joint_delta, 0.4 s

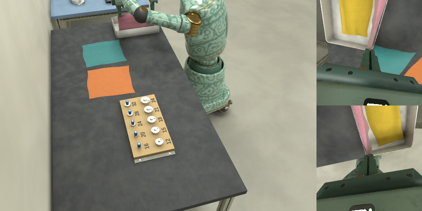R joints 125 6 -69 105 -122 137 33, 408 23 164, 0 0 -100, 33 -94 0, 2. L joints 128 18 -83 72 153 -135 -53, 616 97 162, -1 0 -100, -34 94 0, 3. Torso joints 118. Base. Camera 229 1783 1078, 5 -69 -72, -100 -8 0

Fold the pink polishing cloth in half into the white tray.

R480503494520491489518498 L482508504523478515501503 B500500500
